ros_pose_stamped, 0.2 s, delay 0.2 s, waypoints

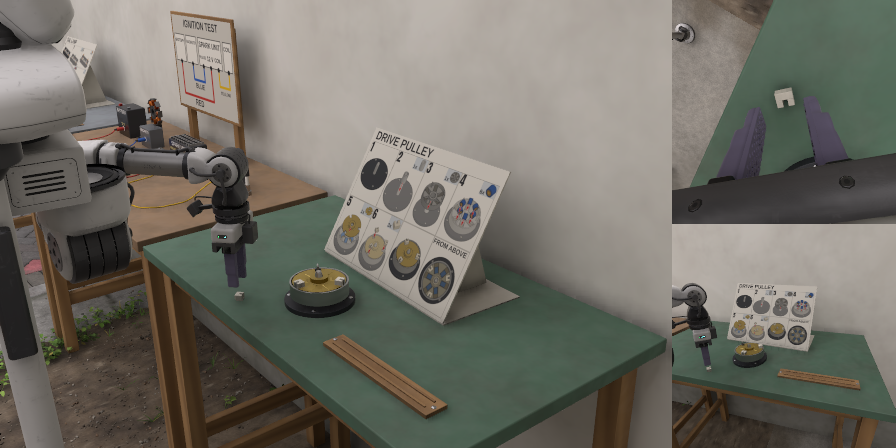R 522 164 52, -1 0 -100, 64 76 -1, 34. Base. Camera 104 -1110 676, 42 83 -37, 89 -46 -4
pose: {position: {x: 0.5221, y: 0.1638, z: 0.0524}, orientation: {x: -0.343, y: -0.939, z: 0.002, w: 0.003}}
gripper: {position: 0.0341}
base: {forward: 0.0000, left: 0.0000, turn_left: 0.000}

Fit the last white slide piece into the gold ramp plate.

pose: {position: {x: 0.5224, y: 0.1638, z: 0.0525}, orientation: {x: -0.343, y: -0.939, z: 0.002, w: 0.004}}
base: {forward: -0.0002, left: -0.0006, turn_left: -0.001}
